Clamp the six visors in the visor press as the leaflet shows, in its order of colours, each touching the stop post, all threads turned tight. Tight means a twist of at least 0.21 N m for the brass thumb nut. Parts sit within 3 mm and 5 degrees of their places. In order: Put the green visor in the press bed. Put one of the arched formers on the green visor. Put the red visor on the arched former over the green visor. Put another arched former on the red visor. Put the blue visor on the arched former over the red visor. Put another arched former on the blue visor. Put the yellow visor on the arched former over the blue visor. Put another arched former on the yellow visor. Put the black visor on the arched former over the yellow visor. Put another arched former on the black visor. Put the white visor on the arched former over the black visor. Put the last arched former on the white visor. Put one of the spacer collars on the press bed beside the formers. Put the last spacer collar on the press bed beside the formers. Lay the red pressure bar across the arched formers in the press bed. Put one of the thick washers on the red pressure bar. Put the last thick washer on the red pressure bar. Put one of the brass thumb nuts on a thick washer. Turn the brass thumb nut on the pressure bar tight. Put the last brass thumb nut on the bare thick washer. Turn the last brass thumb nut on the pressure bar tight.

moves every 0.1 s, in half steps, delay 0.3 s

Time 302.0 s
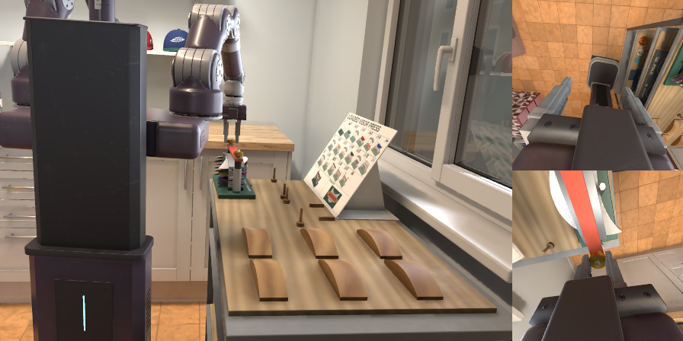C514 R482576661500600500400500491029e473477605 L385544623500600501600500499094e376439573

R499498498500380500500
R498498497500380500500
R498498497500380500500
R499498498500378500500
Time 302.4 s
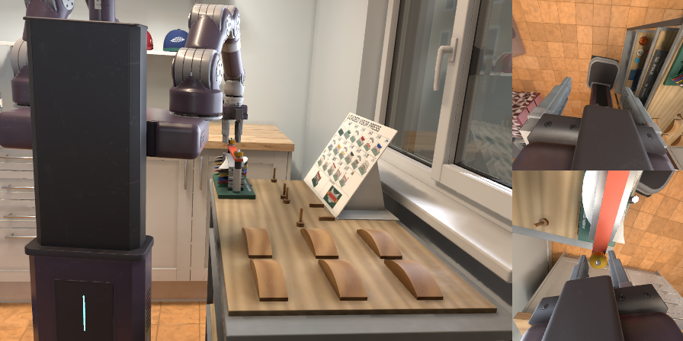C514 R482576661500600501421501438039e473477605 L385544623500600501600500499094e376439573

R499498498500378500500
R501498497500380500500
R501498497500380500500
R499498498500380500500
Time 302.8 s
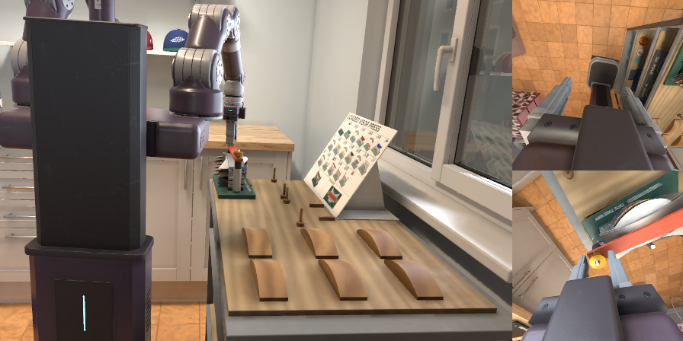C514 R482576661500600501499501400039e473477605 L385544623500600501600500499094e376439573

R499498498500380500500
R499496498500378500500
R501496497500378500500
R501498497500380500500
